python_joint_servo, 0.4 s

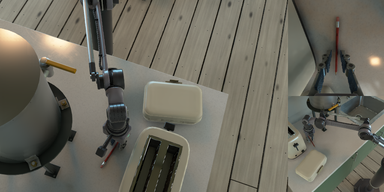R joints 17 63 93 -1 85 -139, 653 -208 22, 8 -4 -100, -85 -53 -4, 24. Camera 900 -316 1017, -34 25 -91, 45 89 8
arm.servo_j([0.302, 1.095, 1.623, -0.020, 1.485, -2.428])
arm.gripper.move(0.024)

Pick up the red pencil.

arm.servo_j([0.302, 1.095, 1.629, -0.020, 1.486, -2.428])
